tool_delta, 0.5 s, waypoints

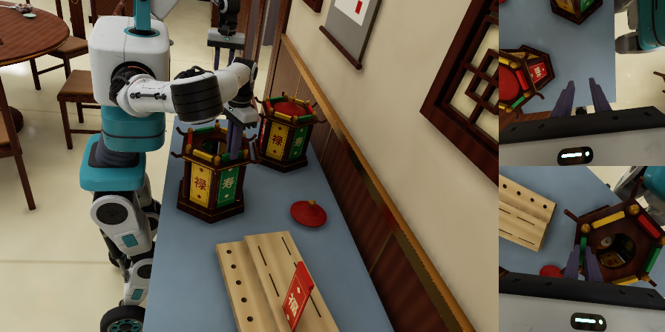R 34 585 888, 1 100 -1, -57 1 82, 11. L -29 507 1275, 0 100 0, -100 0 -9, 35. Base. Camera 834, 8 57 82, 99 -15 0

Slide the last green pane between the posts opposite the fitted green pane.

R500500511500500500489 B500500500
